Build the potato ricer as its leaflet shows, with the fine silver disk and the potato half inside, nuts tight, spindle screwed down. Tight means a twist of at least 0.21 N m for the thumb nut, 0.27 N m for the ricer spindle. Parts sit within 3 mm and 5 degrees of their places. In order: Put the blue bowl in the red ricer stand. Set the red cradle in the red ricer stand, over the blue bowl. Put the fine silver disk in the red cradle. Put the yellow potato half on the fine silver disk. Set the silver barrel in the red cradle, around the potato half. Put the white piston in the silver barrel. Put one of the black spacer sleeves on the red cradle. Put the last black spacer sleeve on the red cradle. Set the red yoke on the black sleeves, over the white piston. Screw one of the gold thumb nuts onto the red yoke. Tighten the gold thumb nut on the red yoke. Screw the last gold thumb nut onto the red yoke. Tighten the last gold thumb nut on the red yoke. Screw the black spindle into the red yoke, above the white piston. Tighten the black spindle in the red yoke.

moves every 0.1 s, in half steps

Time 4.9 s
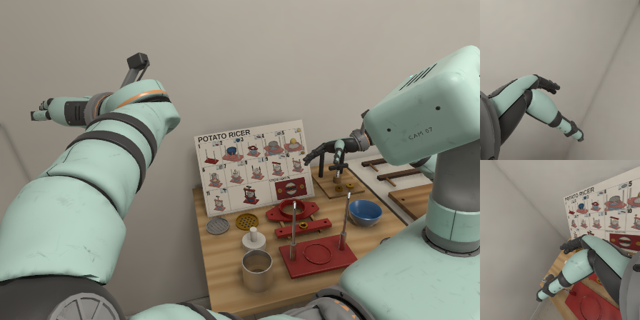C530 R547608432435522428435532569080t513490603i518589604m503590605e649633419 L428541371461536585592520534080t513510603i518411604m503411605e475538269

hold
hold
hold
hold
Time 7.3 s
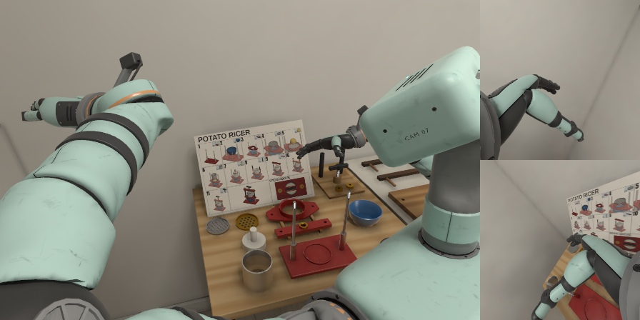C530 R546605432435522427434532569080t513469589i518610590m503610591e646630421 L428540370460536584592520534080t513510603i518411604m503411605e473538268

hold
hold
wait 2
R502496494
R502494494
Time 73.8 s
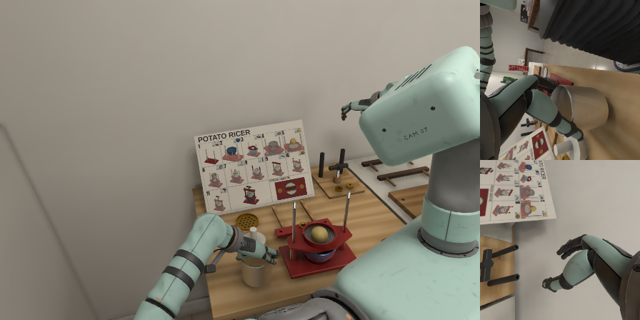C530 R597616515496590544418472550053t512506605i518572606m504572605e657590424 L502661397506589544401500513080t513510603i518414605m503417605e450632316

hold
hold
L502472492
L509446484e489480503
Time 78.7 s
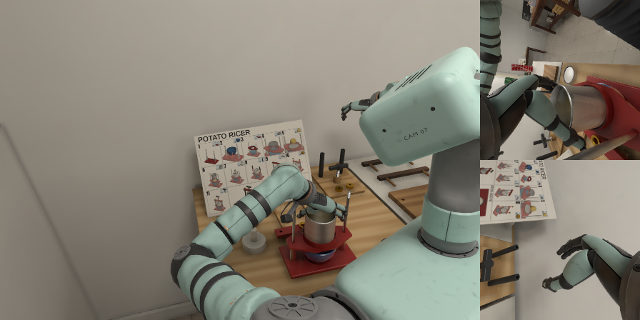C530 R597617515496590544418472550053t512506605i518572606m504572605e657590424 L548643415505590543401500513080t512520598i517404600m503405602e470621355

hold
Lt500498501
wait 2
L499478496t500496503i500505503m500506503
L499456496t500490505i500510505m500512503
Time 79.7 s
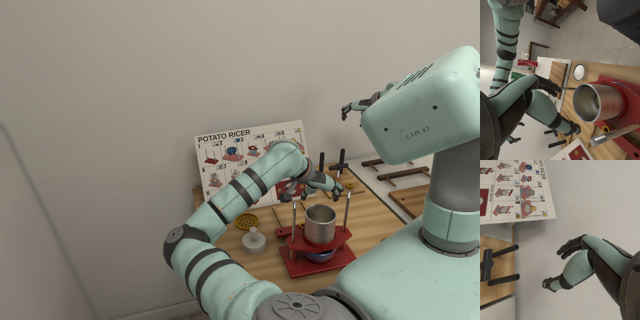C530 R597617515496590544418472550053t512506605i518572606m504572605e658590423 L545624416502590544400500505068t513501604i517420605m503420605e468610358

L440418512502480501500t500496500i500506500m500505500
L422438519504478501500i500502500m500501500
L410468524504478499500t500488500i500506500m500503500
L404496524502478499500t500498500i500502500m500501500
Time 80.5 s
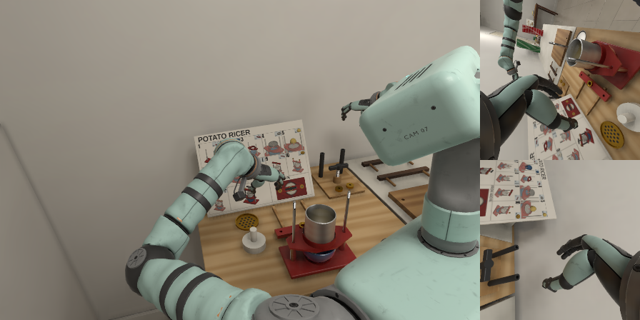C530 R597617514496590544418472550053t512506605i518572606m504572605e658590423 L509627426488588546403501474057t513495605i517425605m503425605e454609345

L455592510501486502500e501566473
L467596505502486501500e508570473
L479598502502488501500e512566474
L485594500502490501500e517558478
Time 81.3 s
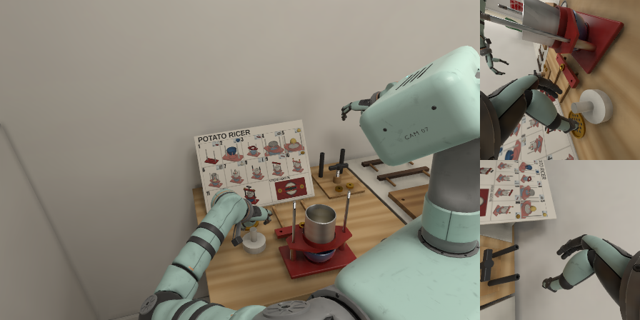C530 R597617514496590544418472550053t512506604i518572606m504572605e658590423 L501659428481587545408500462059t513496605i517425605m503424605e458630335

hold
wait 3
L499494498
hold
hold
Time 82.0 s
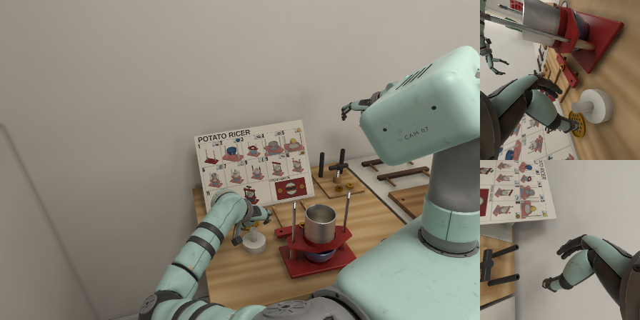C530 R597617515496590544418472550053t512506605i518572606m504572605e658590423 L501659428481587545408500462059t513496605i517425605m503424605e458630335

hold
L498508499t500496500i500505500m500505500
L498520501
L499524504t500496500i500505500m500505500
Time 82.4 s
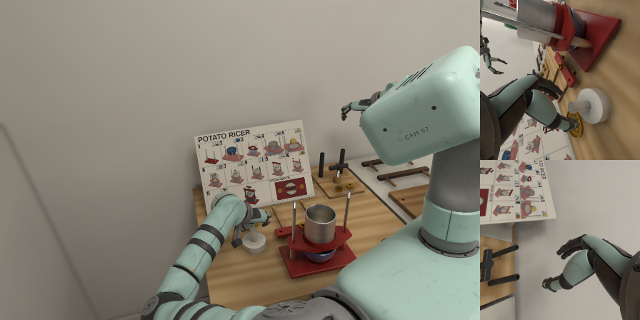C530 R597617514496590544418472550053t512506605i518572606m504572605e658590423 L501662429481587545408500462052t513493605i517429605m503429605e459631335

L499524504t500496500i500505500m500505500
L497522503t500496500i500505500m500505500
L498518501t500496500i501505500m500505500
L498510499t500496500i501505500m500505500
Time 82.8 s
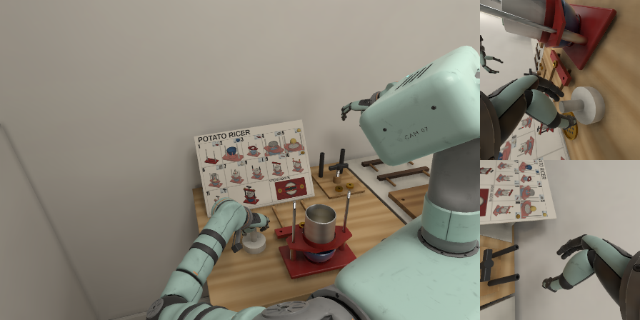C530 R597617515496590544418472550053t512506605i518572606m504572605e658590423 L501667430481587545408500462042t513489605i518435605m503434605e460634335

L500504500t500496500i500505500m500505500
Lt500496500i500505500m500505500
L499498498t500496500i500505500m500505500
Lt500495500i500505500m500505500
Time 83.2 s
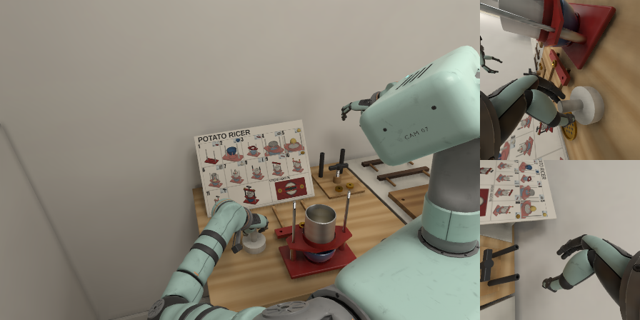C530 R597617515496590544418472550053t512506605i518572606m504572605e658590423 L501668430481587545408500462031t513484605i518441605m503441605e461634336

Lt500495500i500505500m500505500
Lt500495500i500505500m500505500
Lt500495500i500505500m500505500
Lt500495500i500503500m500505500
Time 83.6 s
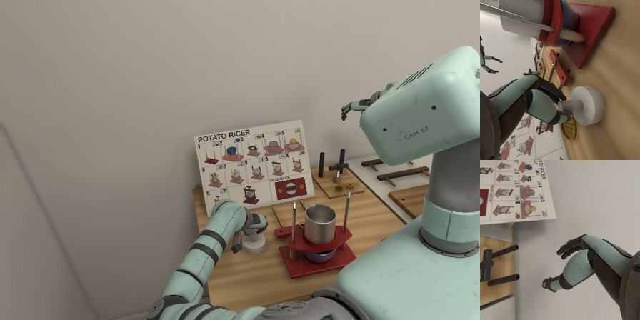C530 R597617515496590544418472550053t512506605i518572606m504572605e658590423 L501668430481587545408500462020t513479605i518446605m503446605e461634336

Lt500495500i500499500m500505500
Lt500499500i500501500m500501500
Lt500494498i500505499m500501499
Lt501489497i499508498m500503498
Lt501486496i499509497m500505498
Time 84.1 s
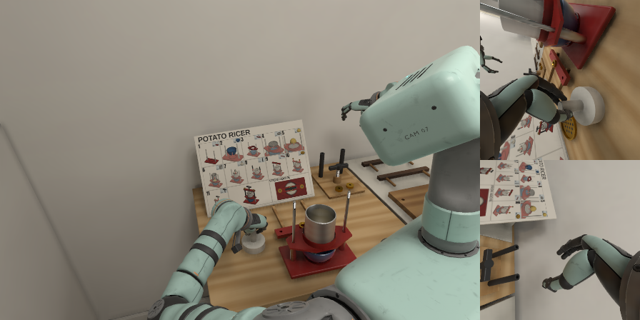C530 R597617514496590544418472550053t512506605i518572606m504572605e658590423 L501668430481587545408500462016t513477605i518447605m503448605e461634336

L501492496
L501486496t500491498i500507498m500504499
L499476498
L499468498i500506498
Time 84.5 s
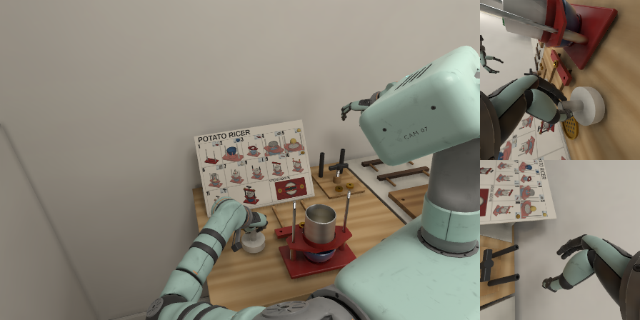C530 R597617515496590544418472550053t512506605i518572606m504572605e658590423 L501665430481587545408500462016t513477605i518448605m503448605e460633336

L501472496t500490497
Lt500488497i500507498
L499494498t500487496m501504498
Lt501486496i499509498m501505498
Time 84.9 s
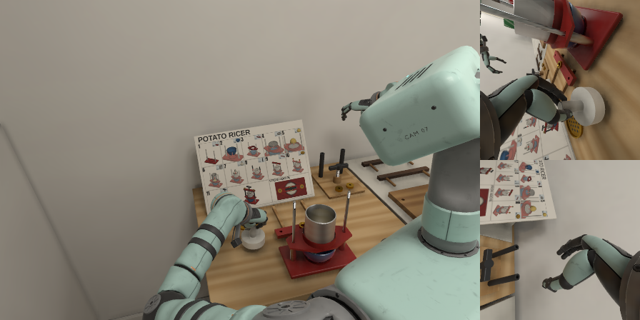C530 R597617515496590544418472550053t512506604i518572606m504572605e658590423 L501662430481587545408500462015t513476604i518448605m503448605e459631336

hold
L501480496i499509497
L501452496502502501500
L503424497502506501500
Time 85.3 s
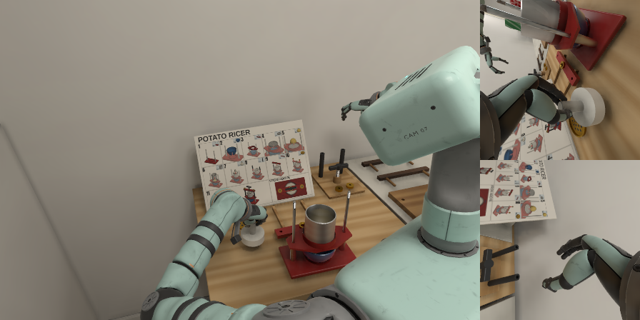C530 R597617515496590544418472550053t512506605i518572606m504572605e658590423 L501658430481587546407500462015t513476604i518449606m504448605e458629337

L506404495501508498500
L510394493501508498500
L515392492500508500500
L522392490500510500500e496440528
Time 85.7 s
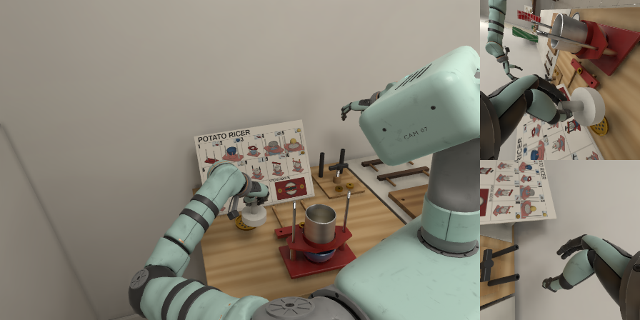C530 R597617515496590544418472550053t512506605i518572606m504572605e658590423 L503636429484587547405500468015t513476604i518449605m504448605e454616341

L529394487500512500500e502442530
L537396486500512500500
L545400482500512500500
L557410477500514500500
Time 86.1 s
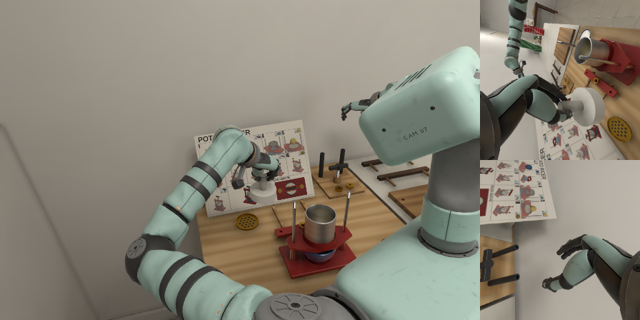C530 R597617515496590544418472550053t512506604i518572606m504572605e658590423 L511613427488587548403500477015t513476604i518449605m504448605e455602347

L568420474501516498500
L581438471501518498500
L590462468500520500500
L593494466500522500500
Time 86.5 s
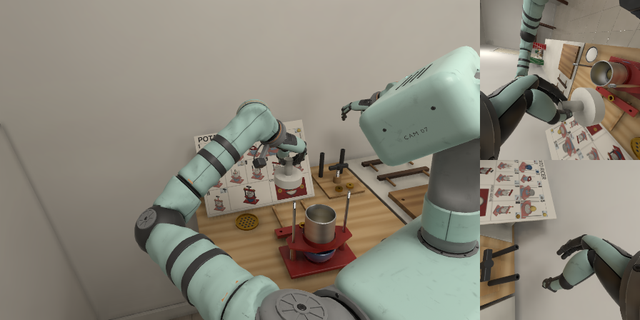C530 R597617514496590544418472550053t512506605i518572606m504572605e658590423 L529601421495587549401500490015t513476604i518449605m504448605e461592354

L589526467501524498500
L573554471501522498500
L552576478501520498500
L532576484501518498500e520572504
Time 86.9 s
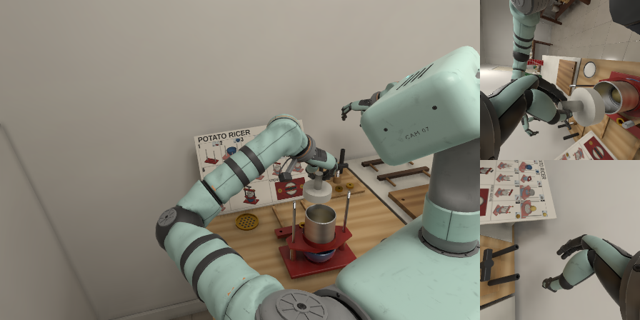C530 R597617515496590544418472550053t512506605i518572606m504572605e657590424 L546612416504587550400500507015t513476604i518449605m504448605e467601359

L513562491500512500500
L504538495500506500500
hold
hold
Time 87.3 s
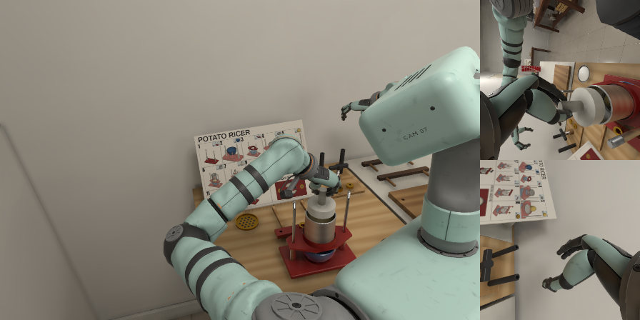C530 R597617515496590544418472550053t512506604i518572606m504572605e658590423 L548622415507587549401501513015t513476604i518449605m504448605e468609358

L499498496498500499500
L499502496496500499500
L499508498495500496500
L499510498
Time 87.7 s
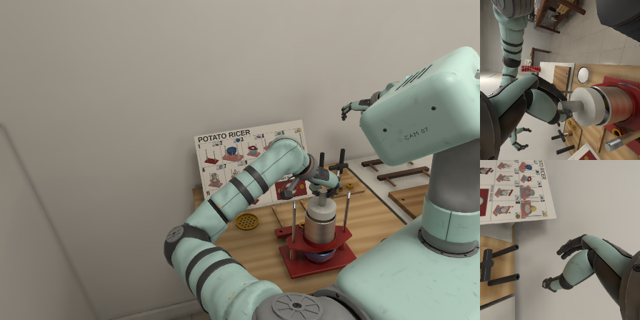C530 R597617515496590544418472550053t512506605i518572606m504572605e658590423 L548623415508588547401502513015t513476604i518449605m504448605e468610358

L499510496
L499510496
L499514496
L501530496
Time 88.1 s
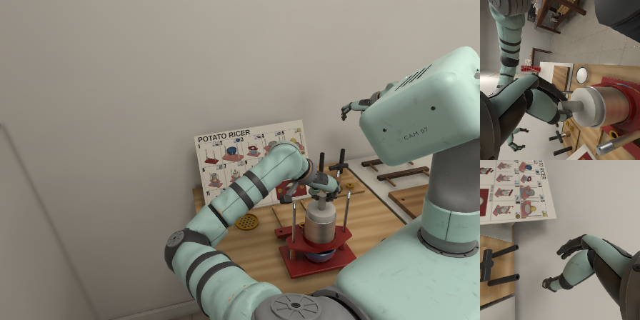C530 R597617515496590544418472550053t512506605i518572606m504572605e658590423 L548627415508588547401503513015t513476604i518449605m504448605e468612357

L501544498
L499542498
L499534496
L499522496
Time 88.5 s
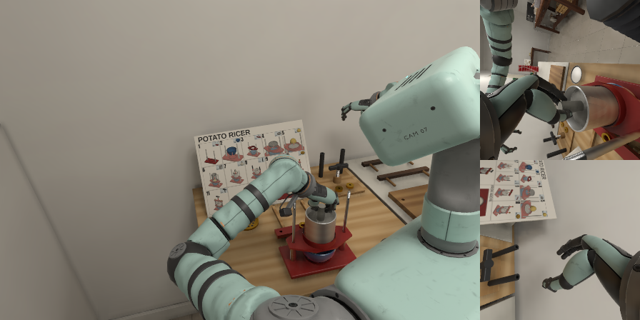C530 R597617515496590544418472550053t512506605i518572606m504572605e658590423 L548636415508588547401503513015t513476604i518449605m504448605e469619355

L501512496
L501504496t502487496m500506497
hold
L499498498
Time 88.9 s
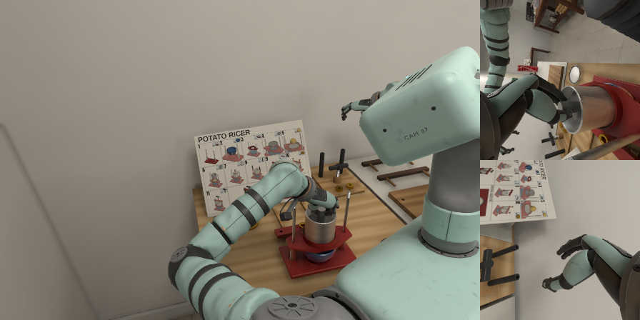C530 R597616514496590544418472550053t512506605i518572606m504572605e658590423 L549638415508588547401503513015t513477604i518449605m504448605e469620355

hold
Lt502489497i500506498m500504498
Lt501496499i500502499m500501499
Lt500501500i500499500m500499500
Lt500501500i500499500m500499500
Lt500502500i500498500m500498500
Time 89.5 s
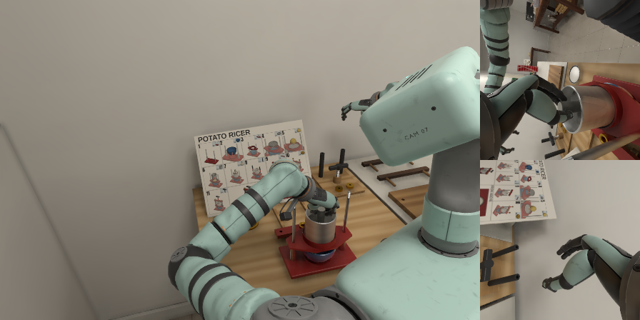C530 R597617514496590544418472550053t512506605i518572606m504572605e657590424 L548638415508588547401503513018t513478604i518448605m504447605e469620355

Lt500502500i500498500m500498500
Lt500506500i500493500m500493500
Lt500506500i500491500m500492500
Lt500504500m500493500
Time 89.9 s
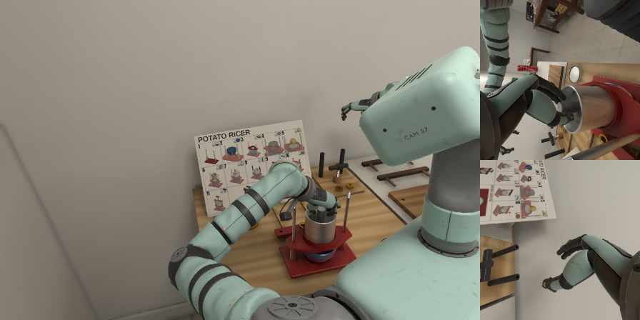C530 R597617515496590544418472550053t512506604i518572606m504572605e657590424 L548638415508588547401503513029t512483604i518441605m504441605e469621355

Lt500501500
hold
hold
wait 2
R496512505500492492500 L499480498
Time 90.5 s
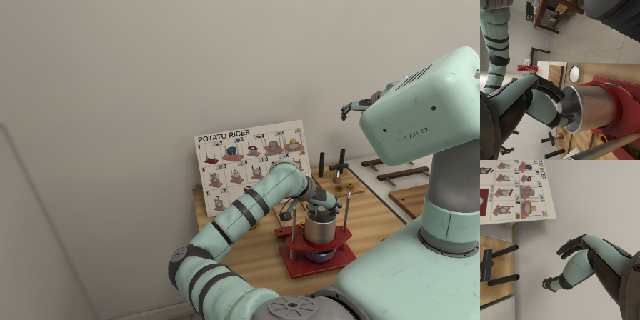C530 R597617515496590544418472550053t512506605i518572606m504572605e657590424 L548638415508588547401503513034t512484604i518437605m504437605e469620355

R494528513503482484500 L499460496500498500500
R493536519503478482500 L493448496498488499500
R493544519504478480500 L485442494497476497500
R491552516506478479500 L468440487497470495500e474468490
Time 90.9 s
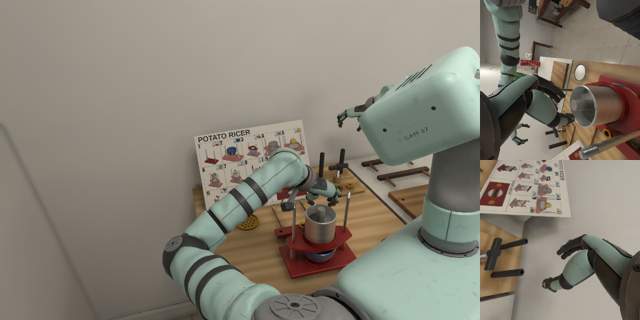C530 R596626519501589545408483536053t512506605i518572606m504572605e651595428 L547628414505589546400504503034t512484604i518437605m504437605e467613356

R492556514508476479500 L452442480498468493500
R493564510508476479500 L435446473498466493500
R496566507509480482500 L422450469497466495500
R498556501508484486500 L413456469499468496500
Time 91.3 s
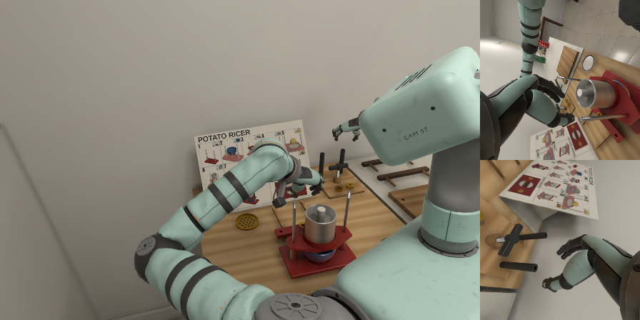C530 R594640523506586551402496518053t512506605i518572606m504572605e644602431 L533617409497589545403508477034t512484604i518437605m504437605e456605348

R501542498505488489500 L409462468499470496500
R501520496504494495500 L408468467499472496500e452484428
L406472467499474496500e458488423
R499496496 L404476466499474496500e461486418
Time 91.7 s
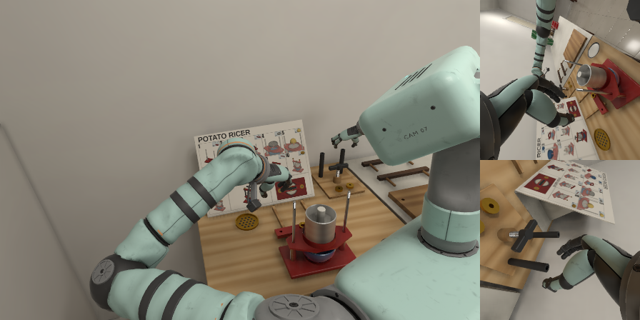C530 R594646523507584554401500512053t512506605i518572606m504572605e643604431 L512610403491589544411512456034t512484604i518437605m504437605e444601331

L404480466499476498500e464488415
L404482466499476498500e472488415
L402484465499476496500e479490413
L402486465499476496500
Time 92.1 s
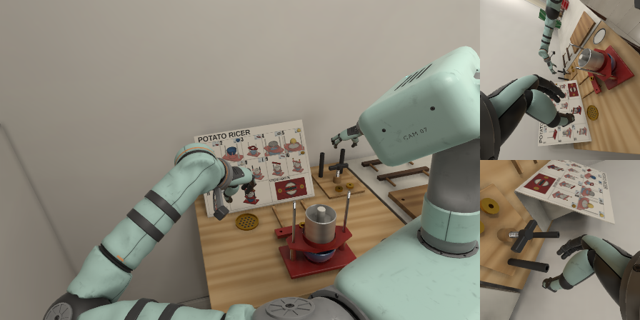C530 R594646523507584554401500512053t512506605i518572606m504572605e643604431 L491606395486590541421515441034t512484604i518437605m504437605e438598311

L400488465501476498500
L400490465501478498500
L402492465501478496500
L401494467501476498500
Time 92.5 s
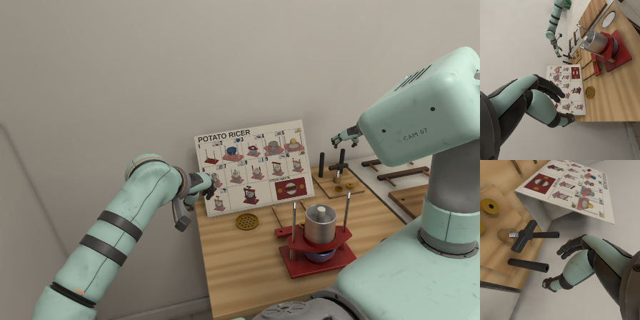C530 R594646523507584554401500513053t512506605i518572606m504572605e643605431 L469604388482590539433518428034t512484604i518437605m504437605e437595292

L399496467501474498500
L402498465501474496500e511494441
L402500465501476496500
L402504465501474498500
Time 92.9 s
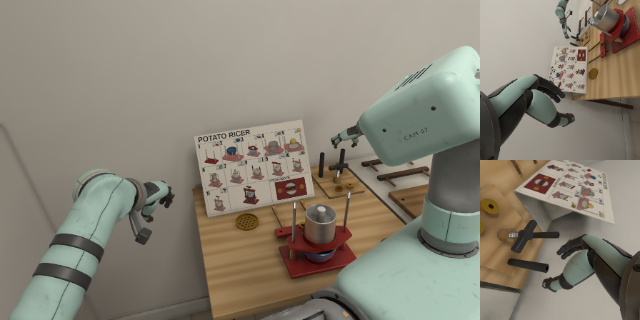C530 R594646523507584554401500513053t512506605i518572606m504572605e643604431 L447604380477590536448520417034t512484604i518437605m504437605e440593278

L402506465502472499500
L402508465502470499500
L404514466503468497500
L409518468503466497500
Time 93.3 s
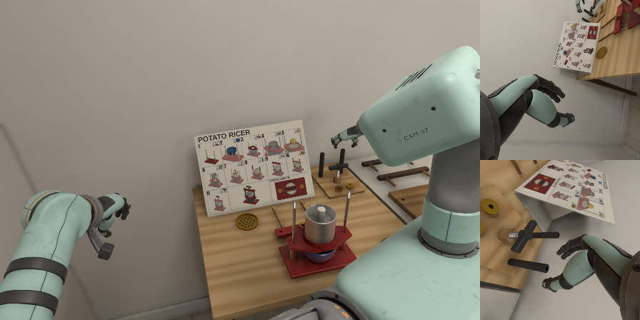C530 R594646523507584554401500513053t512506605i518572606m504572605e643604431 L425606373472590532469523408034t512484604i518437605m504437605e443591270

L417522470503466497500
L430528476504464499500
L445530480504464499500
L467530486504468499500
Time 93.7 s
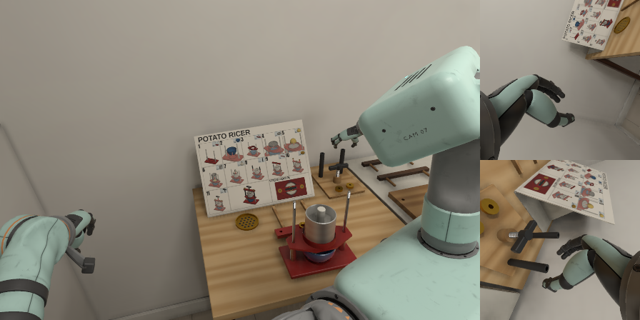C530 R594646523507584554401500513053t512506605i518572606m504572605e643604431 L409612368467590527494527404034t512484604i518437605m504437605e444591266

L484528491504474499500
L493516494502484501500
L499504498
hold
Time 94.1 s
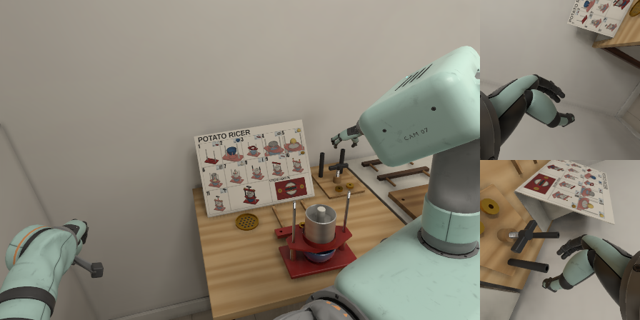C530 R594646523507584554401500513053t512506605i518572606m504572605e643604431 L407616367463590524506528404034t512484604i518437605m504437605e445591265

hold
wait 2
R502496499 L503498497
L504498495
R502498499 L503498497
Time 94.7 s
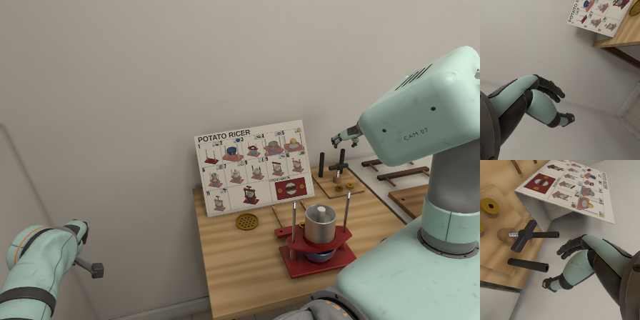C530 R595646523507584554401500513053t512506605i518572606m504572605e643604431 L407616367463590524506528404034t512484604i518437605m504437605e445591264

hold
hold
R501496498
R500502500t500505500i500496500m500495500
R501512502
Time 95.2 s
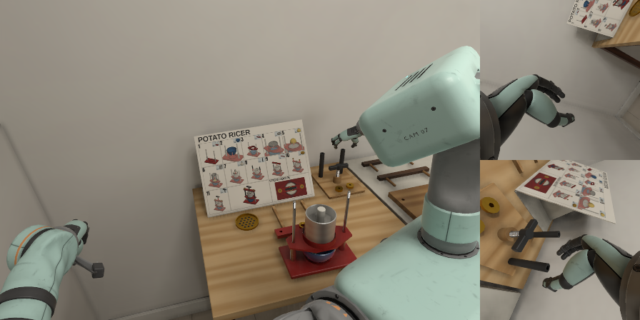C530 R595647523507584554401500513049t512508605i518570606m504570605e642605432 L407616367463590524506528404034t512484604i518437605m504437605e445591265

R503520505i500496500m500495500
R502524507t500504500i500496500m500495500
R501522504t500504500i500495500m500495500
R501518502t500504500i500495500m500495500
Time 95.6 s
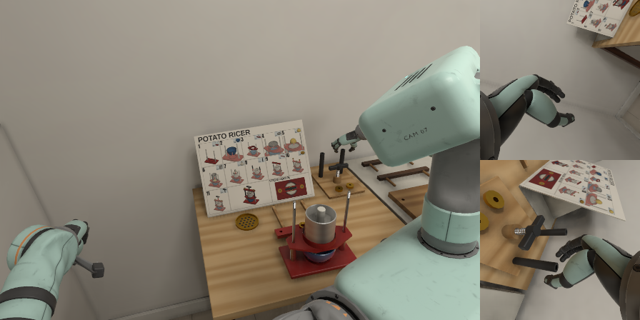C530 R595653525507584554401500513038t512513605i518565606m504564605e639608432 L407616367463590524506528404034t512484604i518437605m504437605e445591265

R501512502t500504500i500494500m500495500
R501506502t500504500i500494500m500495500
R500502500t500504500i500494500m500495500
Rt500504500i500494500m500495500
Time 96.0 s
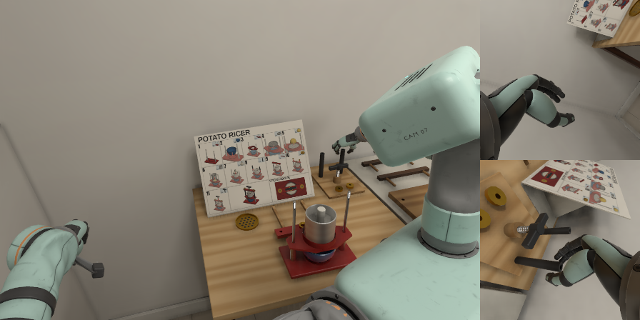C530 R595655526507584554401500513027t513518605i518558606m504558605e638609433 L407616367463590524506528404034t512484604i518437605m504437605e445591265

Rt500504500i500494500m500495500
Rt500505500i500494500m500495500
Rt500505500i500494500m500495500
Rt500505500i500494500m500495500
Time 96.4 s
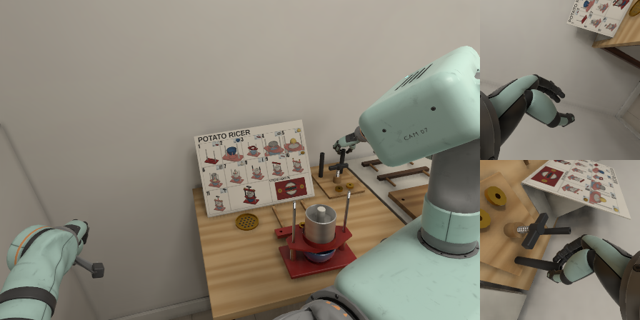C530 R595655526507584554401500513015t513523605i518551606m504551605e638609433 L407616367463590524506528404034t512484604i518437605m504437605e445591265

Rt500505500i500493500m500495500
Rt500503500i500493500m500495500
Rt500503499i500497498m500499499
Rt501508498i500495498m500499499
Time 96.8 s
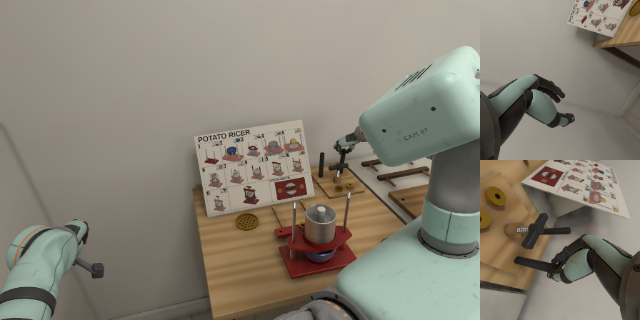C530 R595655526507584554401500513012t513523605i518547607m504548606e638609433 L407616367463590524506528404034t512484604i518437605m504437605e445591265

R502498499t501513496i499494496m500499498
Rt501513496i499493497m500497499
Rt501513496i499492497m500496498
R501490496t501512497
